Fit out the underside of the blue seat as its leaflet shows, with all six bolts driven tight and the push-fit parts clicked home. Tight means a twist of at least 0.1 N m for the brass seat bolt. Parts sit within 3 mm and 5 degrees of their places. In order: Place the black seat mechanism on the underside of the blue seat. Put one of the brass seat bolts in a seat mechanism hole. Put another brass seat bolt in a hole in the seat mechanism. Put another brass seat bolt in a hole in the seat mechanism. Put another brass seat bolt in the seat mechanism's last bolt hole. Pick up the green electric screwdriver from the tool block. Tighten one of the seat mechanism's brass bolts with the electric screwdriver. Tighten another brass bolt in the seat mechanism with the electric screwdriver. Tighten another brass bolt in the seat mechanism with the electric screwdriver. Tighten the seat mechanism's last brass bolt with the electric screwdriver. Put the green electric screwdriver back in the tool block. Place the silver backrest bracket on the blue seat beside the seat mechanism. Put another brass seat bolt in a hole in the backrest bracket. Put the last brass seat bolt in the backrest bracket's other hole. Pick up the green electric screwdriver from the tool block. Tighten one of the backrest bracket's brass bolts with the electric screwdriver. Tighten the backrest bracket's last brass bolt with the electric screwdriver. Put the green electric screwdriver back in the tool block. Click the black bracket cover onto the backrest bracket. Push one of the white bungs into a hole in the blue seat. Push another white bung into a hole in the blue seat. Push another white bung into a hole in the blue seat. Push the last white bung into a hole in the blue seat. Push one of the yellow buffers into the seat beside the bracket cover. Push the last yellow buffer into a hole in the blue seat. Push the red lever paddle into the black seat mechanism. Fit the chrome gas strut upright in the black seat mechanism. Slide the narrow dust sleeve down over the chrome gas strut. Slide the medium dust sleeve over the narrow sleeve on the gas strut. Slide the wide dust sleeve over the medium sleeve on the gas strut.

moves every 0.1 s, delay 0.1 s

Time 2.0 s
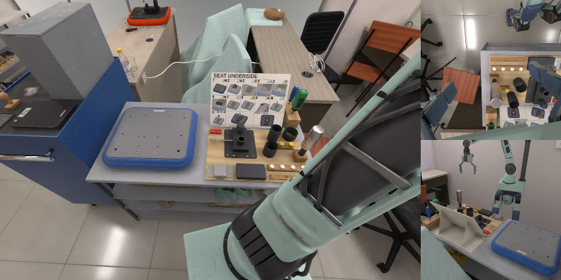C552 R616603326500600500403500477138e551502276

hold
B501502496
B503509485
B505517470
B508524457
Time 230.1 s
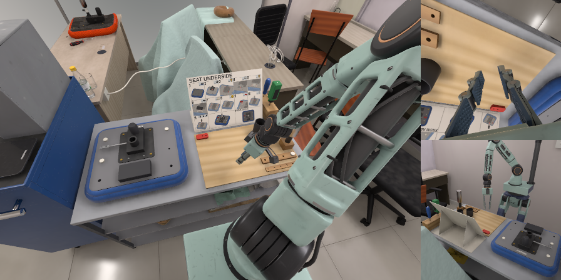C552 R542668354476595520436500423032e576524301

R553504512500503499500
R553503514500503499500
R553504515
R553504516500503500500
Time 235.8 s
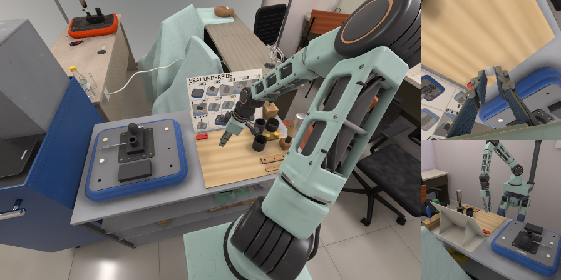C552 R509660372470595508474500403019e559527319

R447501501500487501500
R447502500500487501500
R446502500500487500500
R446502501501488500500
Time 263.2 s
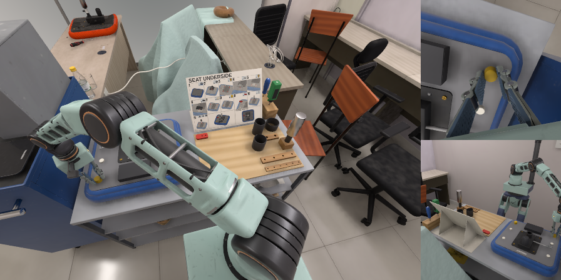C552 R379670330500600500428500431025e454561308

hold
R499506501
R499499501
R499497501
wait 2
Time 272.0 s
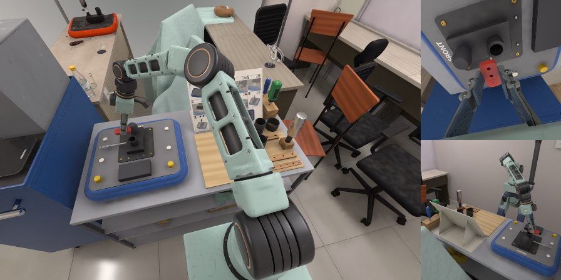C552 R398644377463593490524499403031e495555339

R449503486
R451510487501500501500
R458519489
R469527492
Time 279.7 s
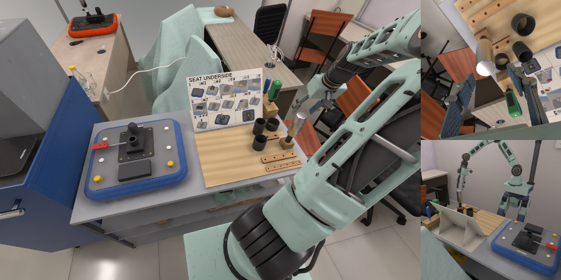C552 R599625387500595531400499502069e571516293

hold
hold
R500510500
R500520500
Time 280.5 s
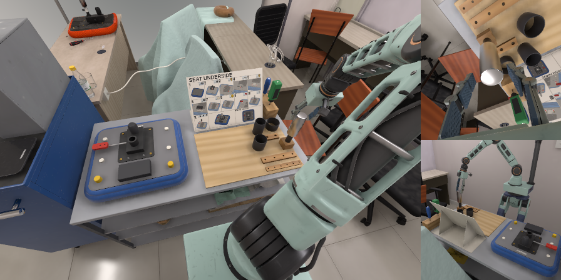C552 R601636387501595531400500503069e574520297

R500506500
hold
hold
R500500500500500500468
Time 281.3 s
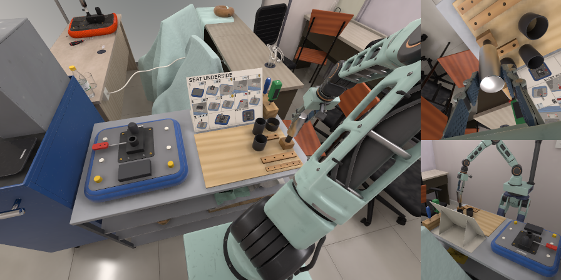C552 R601638387501595531400500503046e574521298

hold
R500499500
R500493500
R500485500
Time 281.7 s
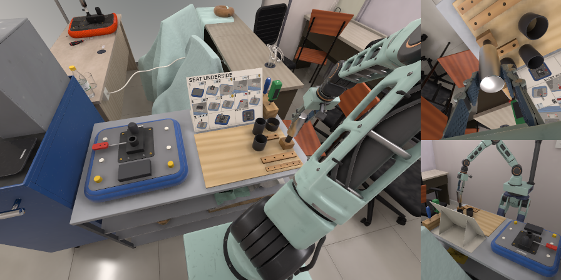C552 R600638386501595531400500503045e574520297

R501474501500500500500
R501468500
R500468500
R500473499
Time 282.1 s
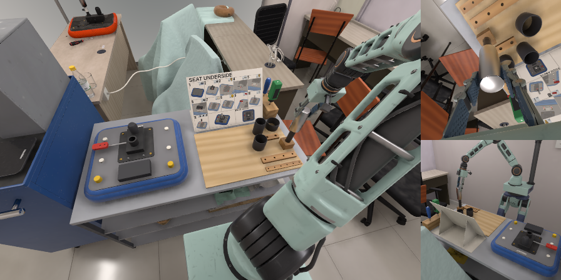C552 R601627387500595530400499503045e571517294

R500484500
hold
hold
hold
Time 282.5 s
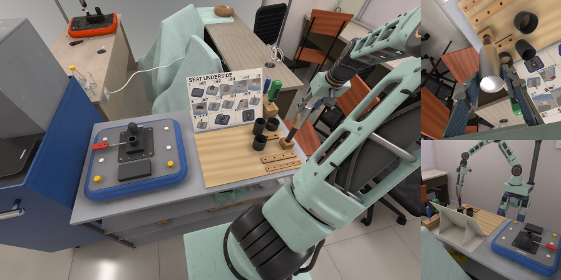C552 R601624387501595531400500503045e570516293

R488490498501499500500
R474483498501497500500
R458480497500496500500
R449483496500496500500
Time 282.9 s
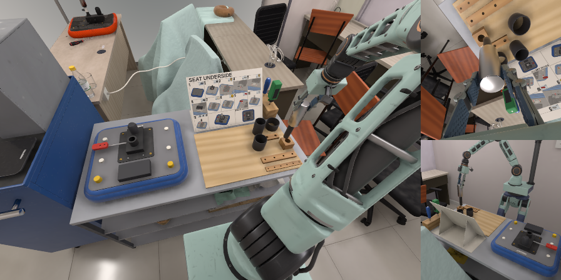C552 R591619386500595531400500500045e564512291

R444487496500496500500e476485490
R444488495500495500500e477488491
R446489495500495501500
R444490496500495501500
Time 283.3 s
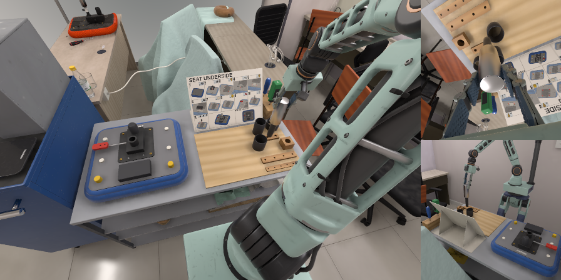C552 R567615384498595531400500493045e553506287

R444491496500496500500
R444491495500496500500
R444491495500495500500
R444492495500495500500
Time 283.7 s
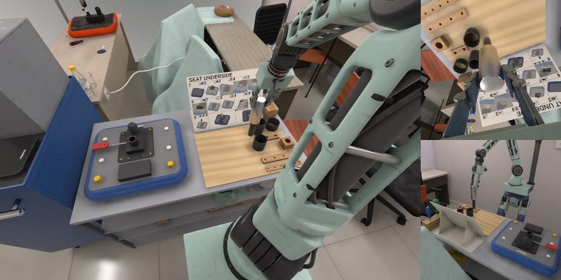C552 R543612382496595531401500487045e543502284

R444493496500495501500
R444492496500495501500
R445492495500496500500
R443493496500496500500
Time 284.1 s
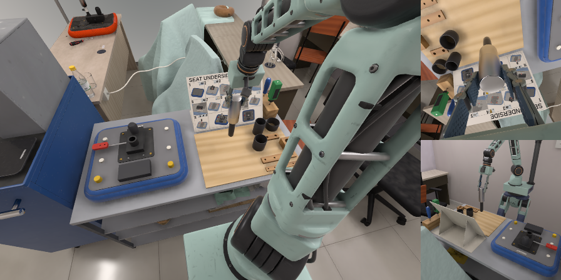C552 R521610381494595530402500481045e537501283

R445493496500495501500
R444493496501495502500
R444493496501495501500
R443493496501495500500e494504514
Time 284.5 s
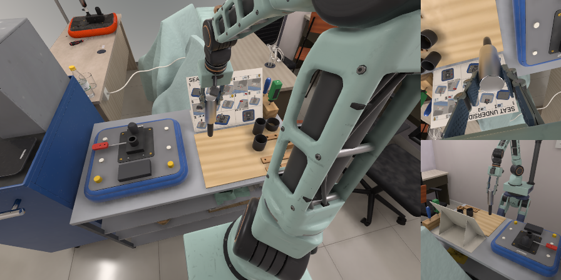C552 R494608379492595530404500473045e531502286

R444493496500495501500e494505517
R445493496500495502500
R444493495501495501500
R444494495501496501500
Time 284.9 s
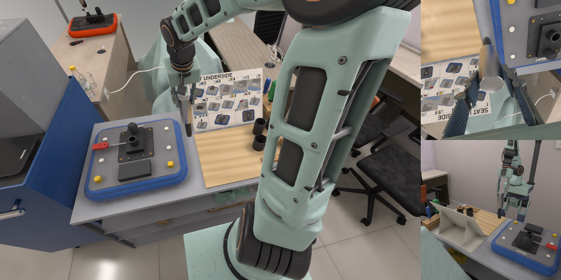C552 R470606377490595529406500467045e527504294

R443494495500495501500
R445494496500495501500
R445494496501495501500
R445494495501495501500
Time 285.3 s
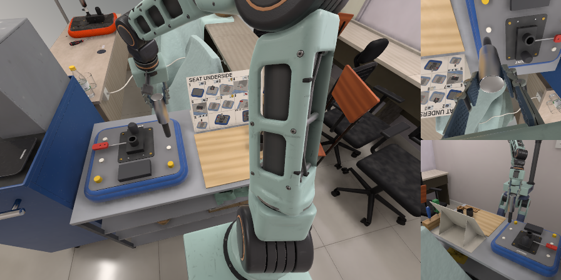C552 R445605375489595528408501460045e518509303

R444494495501496501500e475517521
R445494496500496502500e473519520
R447495496500495502500e471518516
R452496496501495502500e471517513
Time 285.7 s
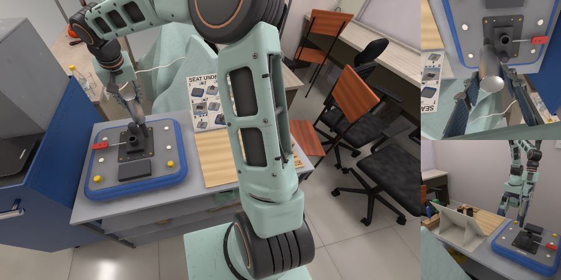C552 R422603373487596526411500455045e505517312

R463498497
R475500497501498501500
R488499499
hold
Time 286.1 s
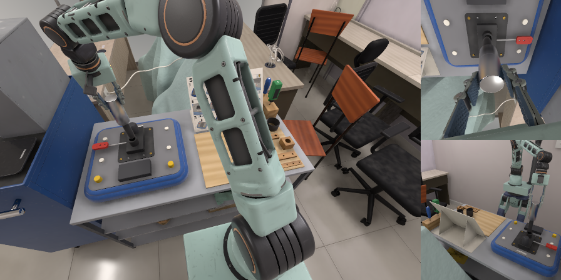C552 R409604372486595527413500451045e497522315

hold
hold
hold
hold
R501496499
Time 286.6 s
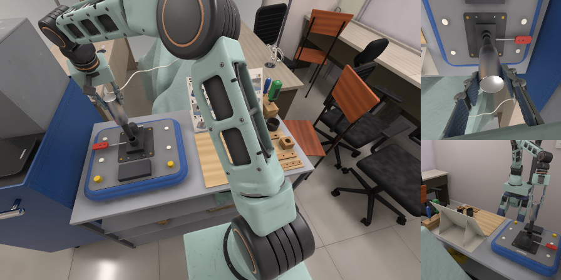C552 R409604373485595527413500451045e497522315

R501496498
hold
hold
hold
R501504499
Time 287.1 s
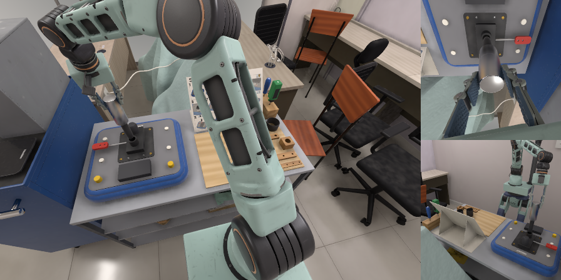C552 R409604372485595527413500452045e497522314

R501511499
R501514499
R500513500
R500513499
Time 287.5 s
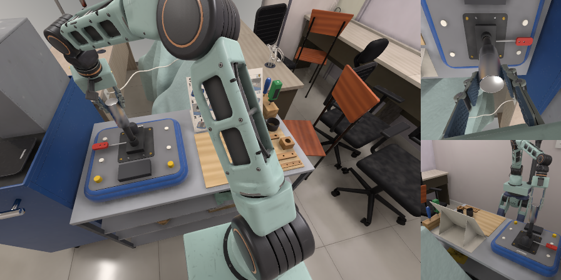C552 R410610372485595527413500452045e497523316

R501515499
R501512499
R501509499
R500507499
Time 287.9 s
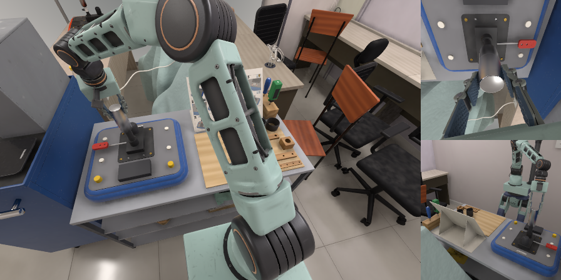C552 R409616372485595527413500452045e496524316

R501511499
R500515499
R501518499
R501519499
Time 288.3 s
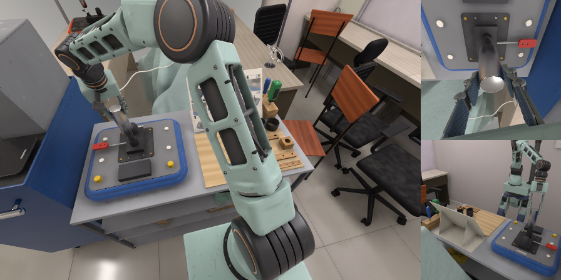C552 R409617373484594529413500452045e495524317

hold
hold
R501511499
R501505499
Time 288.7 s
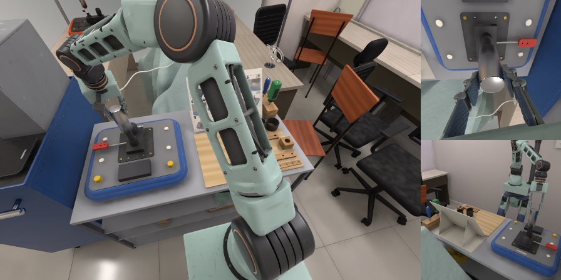C552 R409616373484594529413500451045e495524317

R500499499
R500495498
R500494498
hold
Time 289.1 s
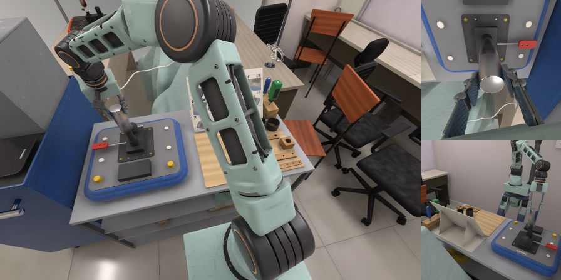C552 R410616372485595527413500451045e496524316

hold
R501497499
hold
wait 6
R501499500500500500524
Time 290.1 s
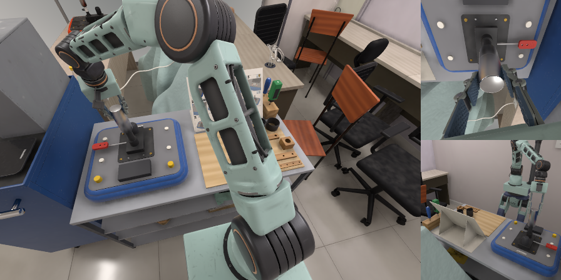C552 R410616372485595527413500451045e496524316

hold
hold
R500501499
hold
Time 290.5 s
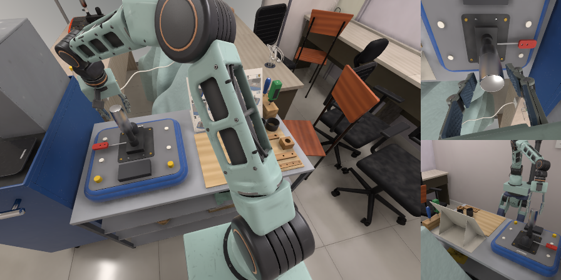C552 R409616373485595527413500451069e496524317

hold
R500497500
R500482500
R504469500500501500500
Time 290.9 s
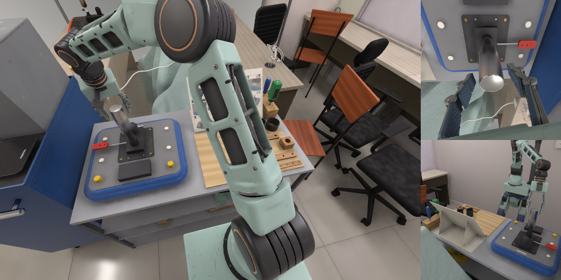C552 R409613372485595527413500451069e496524316

R518471504501507500500
R534482508503512501500
R546496512504515502500
R552507513504517501503
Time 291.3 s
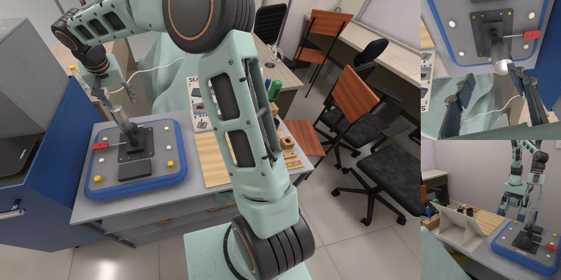C552 R422605376488594532406500465069e503516309

R553514513503518501500
R552516513504518501500e516489489
R553516513504518500500
R553517513504517500500
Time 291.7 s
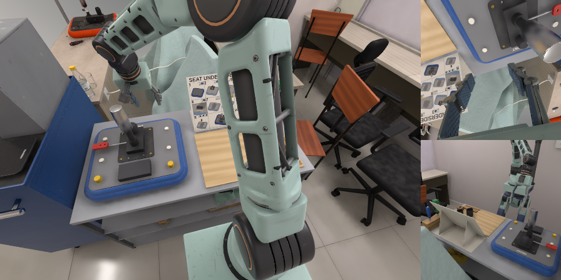C552 R445611381496592540400500491072e510510304

R552518513504517499500
R552517512504518499500
R553518512504518499503
R552518513504518499500
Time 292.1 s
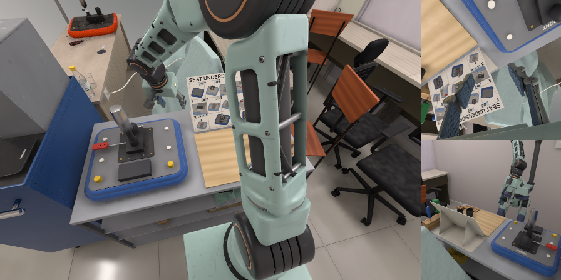C552 R468619387508589545402500518073e512509301

R551518513504517498500
R552519512504517498500
R552519512504518498500
R552519512504518498500e500508514
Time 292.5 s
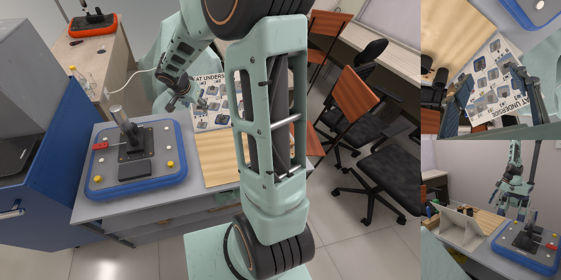C552 R490627393522586546410500543075e511510304

R551519512504517497500
R552519512504518497500
R551519512504518497500
R551519512503517497500
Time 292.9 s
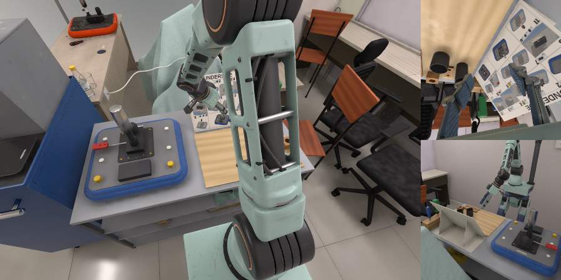C552 R513636398537582543424500565075e511515311

R551519512503517497500
R551519511503517496500
R550519512503517496500
R552520512503516496500e506524526
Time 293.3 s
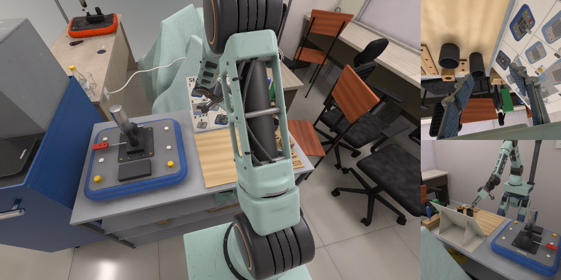C552 R535644403551579535444500583075e511523322

R551520512502510498500
R550520511501505499500
R547520511
R541519510
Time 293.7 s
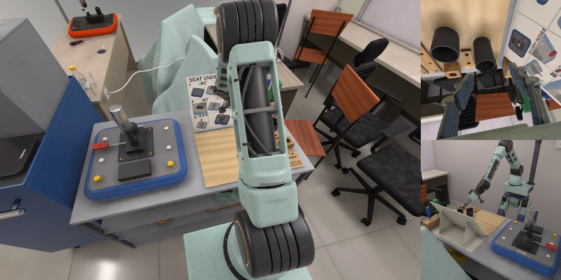C552 R556653408556577530453500588075e516532331

R532516508
R520512505
R508506503
R503502501
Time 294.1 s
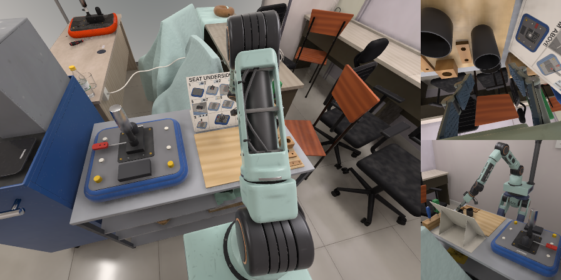C552 R566658411556577530453500588075e520536334

hold
hold
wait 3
R499500500
hold
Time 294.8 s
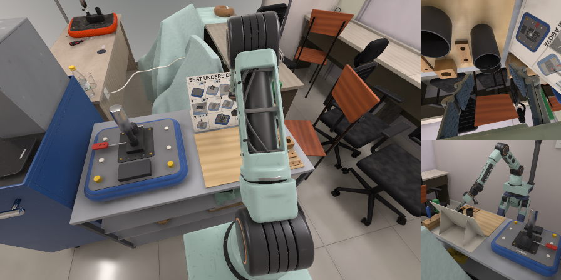C552 R566658411556577530453500588075e520536334

hold
hold
R501510499
R501519499
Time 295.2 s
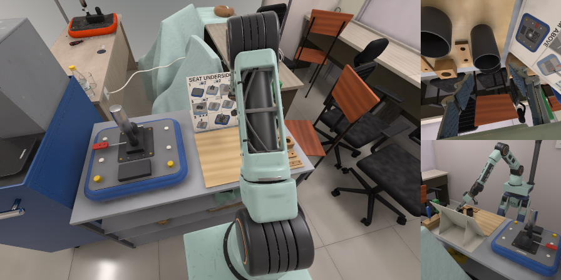C552 R566659411556577531453500588075e520536335

R500523500e498515510
R499520500
R500516500
R500511500
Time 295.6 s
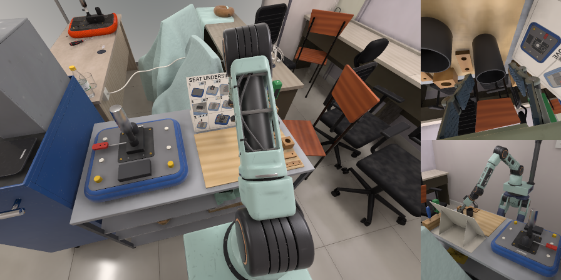C552 R567669410556577530453500588075e518543339

R499506500
R500502500
hold
R500499500500500500473
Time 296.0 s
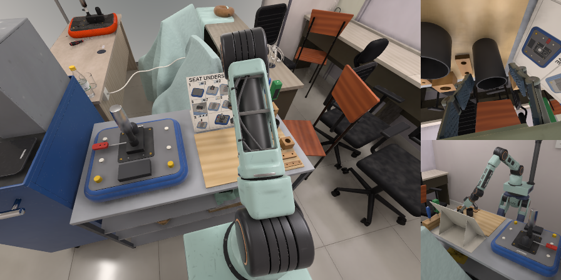C552 R566670411556577530453500588075e518545339

R500500500
hold
hold
hold
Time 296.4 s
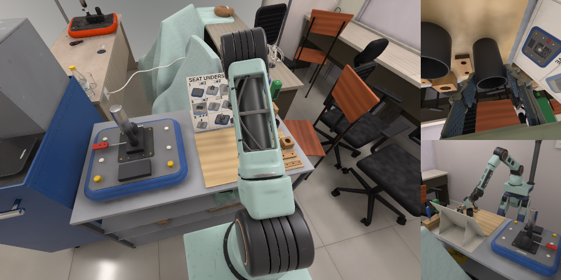C552 R566670411556577530453500588057e518545339

hold
R500499500
R500494500
R500488500
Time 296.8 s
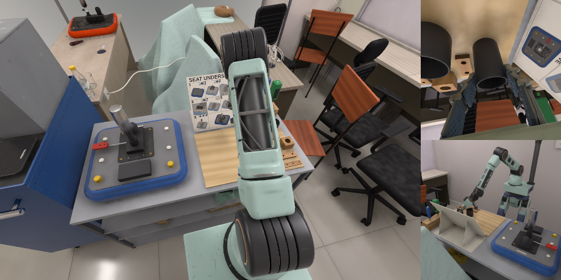C552 R566669411556577530453500588056e518544339

R500483500
R500480500
R500480500
R500484500
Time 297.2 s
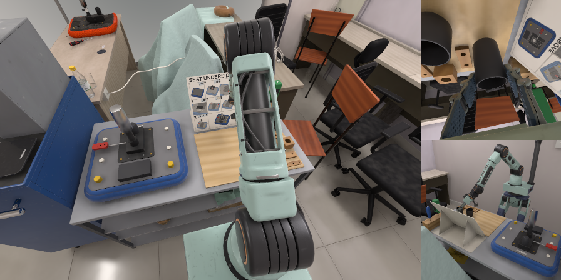C552 R566661411556577531452500588056e519538336

R500491500
hold
hold
hold
R499486499500498500500
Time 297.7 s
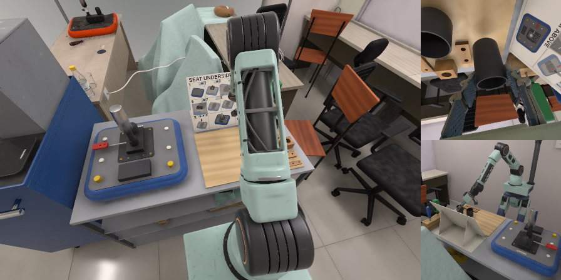C552 R566659411556577530453500588056e520537335

R496470499500496500500
R489458497500495500500
R482454495500495500500e506468472
R472454495500494500500
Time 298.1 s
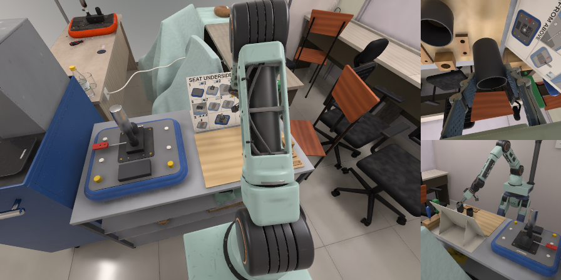C552 R564648410555577533448500586056e520529328

R468458493499494500500
R462463492499493500500
R459467490500493500500
R456471490500494500500
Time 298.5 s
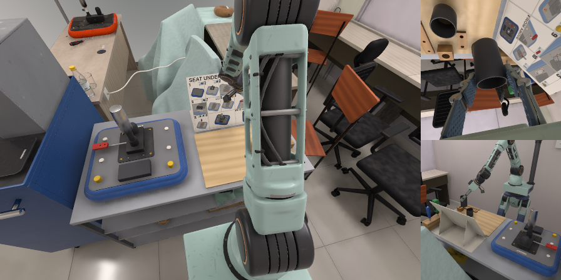C552 R549628406550577539439499579056e519514312

R453473490499494500500
R451476490499494500500
R451479489500493500500
R450481488500493500500
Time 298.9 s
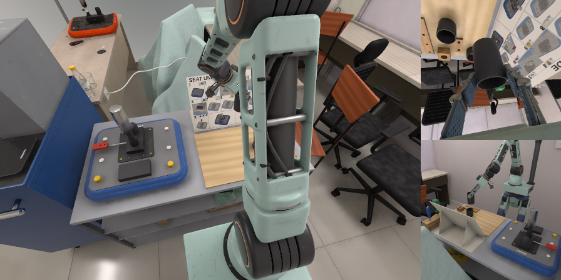C552 R528617402546577544431500573056e516509303

R451482488500494500500
R450483489500494500500
R448484489500493500500
R450487488500494500500
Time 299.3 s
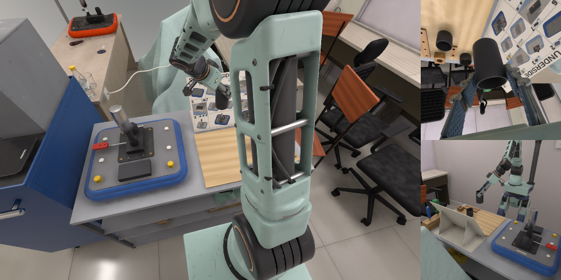C552 R507609397542577549424499566056e512507297

R448487488500494500500
R448488489500493500500e492501498
R449489489499493500500
R449489489500493500500
